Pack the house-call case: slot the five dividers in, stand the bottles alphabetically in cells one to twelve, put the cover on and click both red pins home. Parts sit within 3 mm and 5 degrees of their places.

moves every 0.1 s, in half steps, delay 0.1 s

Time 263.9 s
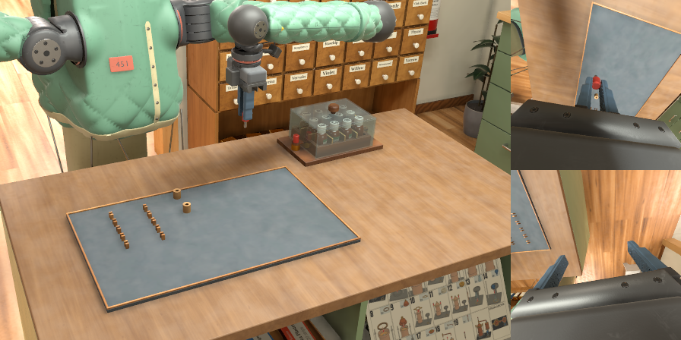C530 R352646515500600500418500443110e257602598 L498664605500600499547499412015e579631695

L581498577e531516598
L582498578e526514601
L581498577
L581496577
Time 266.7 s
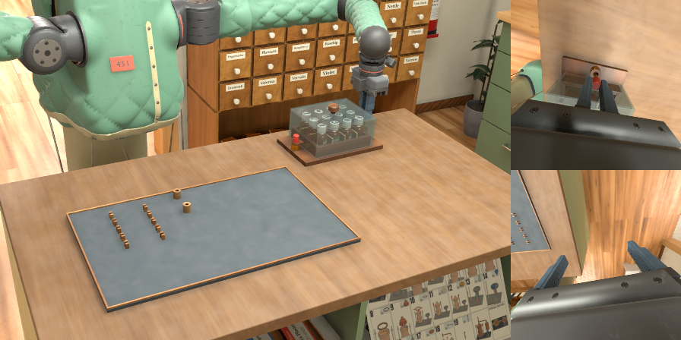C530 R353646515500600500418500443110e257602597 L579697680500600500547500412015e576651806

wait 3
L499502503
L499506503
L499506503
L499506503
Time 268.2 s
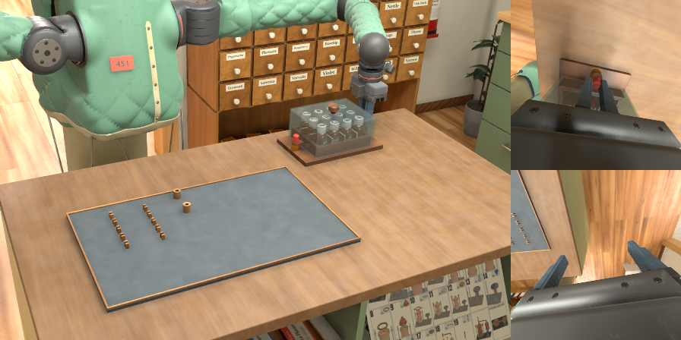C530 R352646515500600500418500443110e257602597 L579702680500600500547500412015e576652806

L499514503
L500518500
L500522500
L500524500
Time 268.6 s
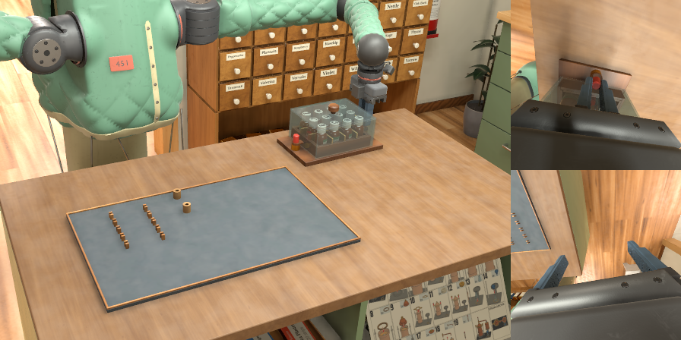C530 R352647515500600500418500443110e257602597 L579703680501600500547500412015e576652806

hold
hold
L499508503
L499500503
L499496503
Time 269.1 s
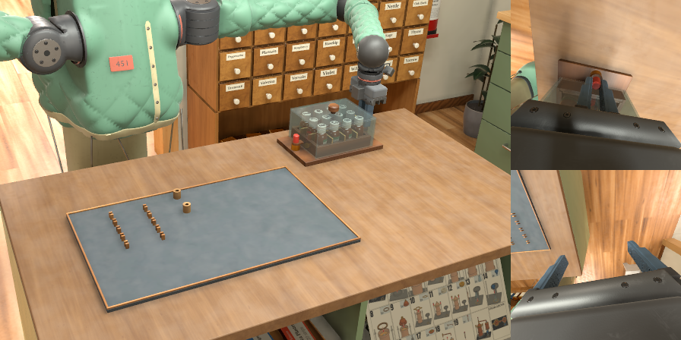C530 R352647514500600500418500443110e257602597 L579703680500600500547500412015e576652806

L498494501
hold
hold
hold
L500496500
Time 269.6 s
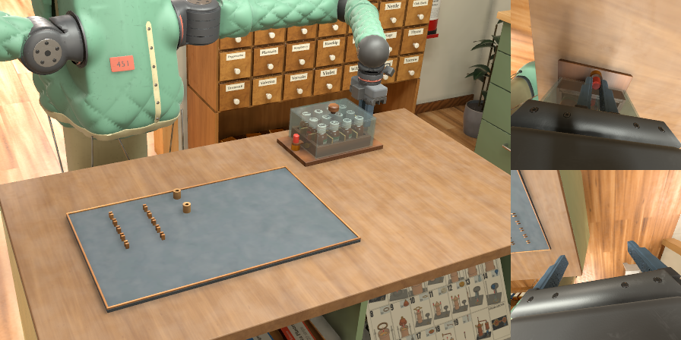C530 R353646515500600500418500443110e257602597 L579703680500600500547500412015e576652806

L501496502500500500512
L501498502
hold
hold
hold
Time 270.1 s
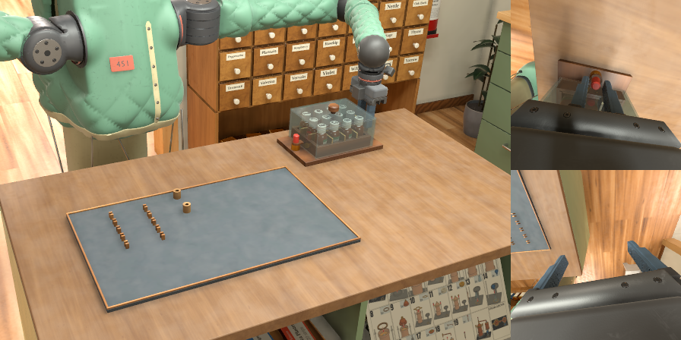C530 R352646515500600500418500443110e257602597 L580703680500600500547500412027e576652806

hold
L498486501
L498472501500500500540
L499458503500500500540
L499448503500500500537
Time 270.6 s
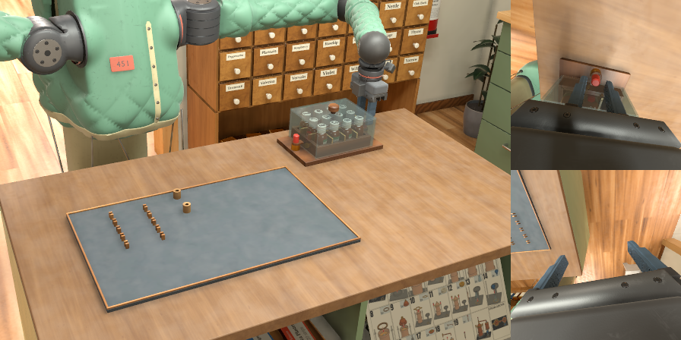C530 R353646515500600500418500443110e257602597 L579699680500600500547500412054e576651806

L499436503
L495428503
L483418506e505486487
L469414508e504484489
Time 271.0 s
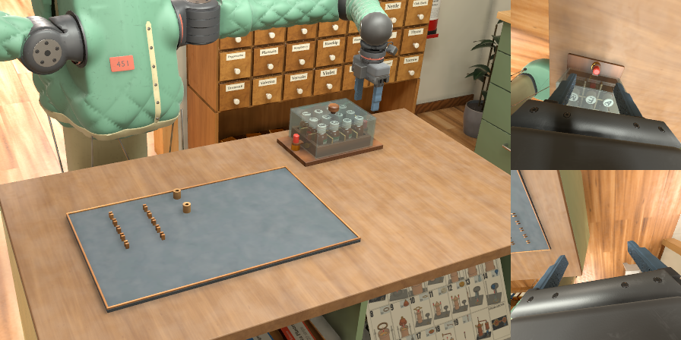C530 R353646515500600500418500443110e257602597 L578684680500600500547500412070e577649805

L455420513
L447434514
L449444513
L453454513
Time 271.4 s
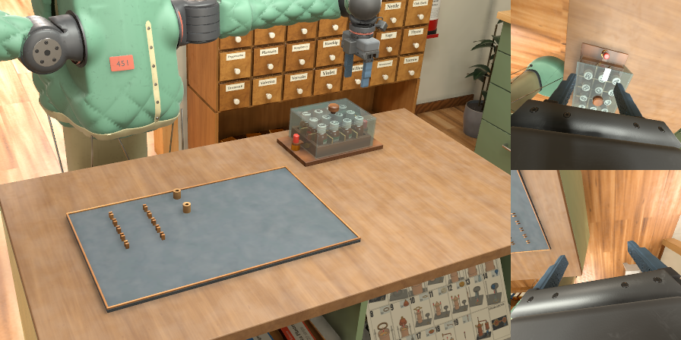C530 R352646515500600500418500443110e257602597 L568669683500600500547500412070e577647804

L451470514
L448484516
L453494513
L465498510
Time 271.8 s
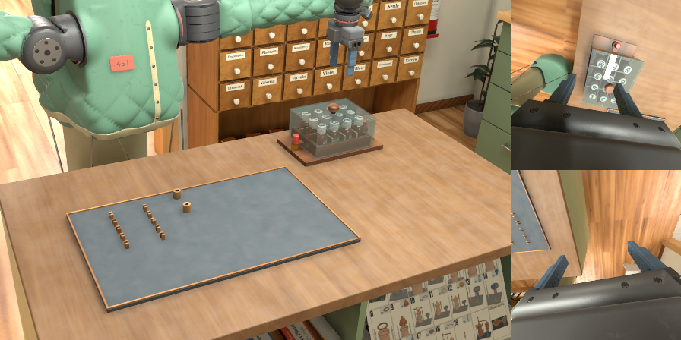C530 R352646515500600500418500443110e257602597 L559665685500600500547500412070e577646804

L481500507
hold
L499498503
hold
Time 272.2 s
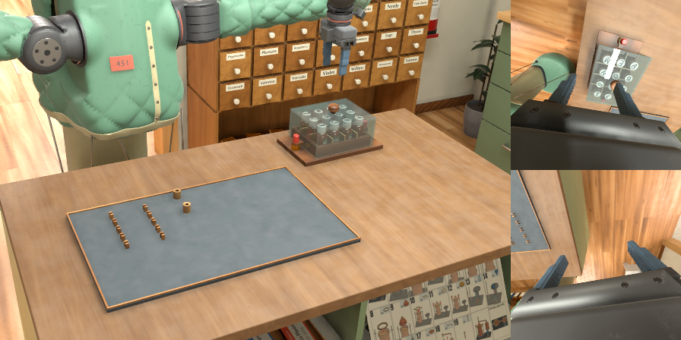C530 R352646515500600500418500443110e257602597 L555665686500600500547500412070e577646805

hold
hold
hold
hold
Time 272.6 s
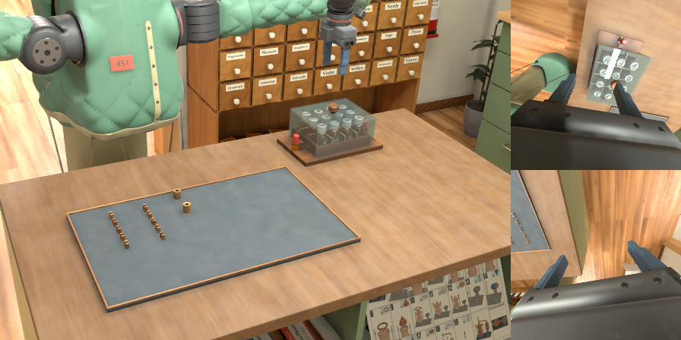C530 R352646515500600500418500443110e257602597 L555665686500600500547500412070e577646805

hold
hold
hold
hold
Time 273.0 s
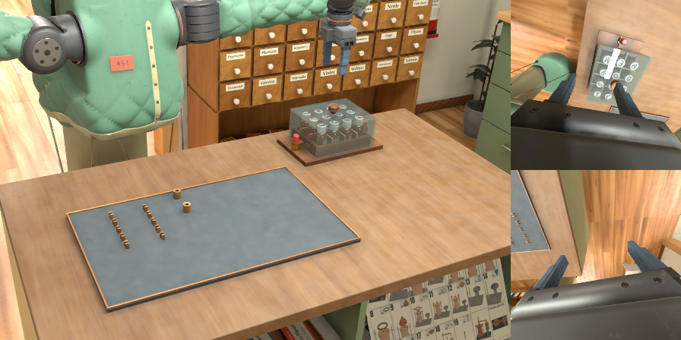C530 R352646515500600500418500443110e257602597 L555665686500600500547500412070e577646805

done
